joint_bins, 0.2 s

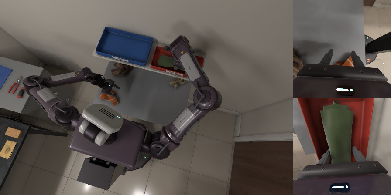R joints 128 27 -130 80 -70 30 48, 600 -217 1130, 14 0 -99, 99 0 14, 68. L joints 72 70 -104 115 -42 9 38, 371 164 873, -2 -57 -82, -100 2 1, 60. Torso joints 780. Base. Camera 66 -163 2041, 27 8 -96, 27 -96 0

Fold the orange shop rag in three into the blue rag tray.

133 126 129 124 122 133 124 157 128 128 128 128 128 128 128 139 128 128 128 128
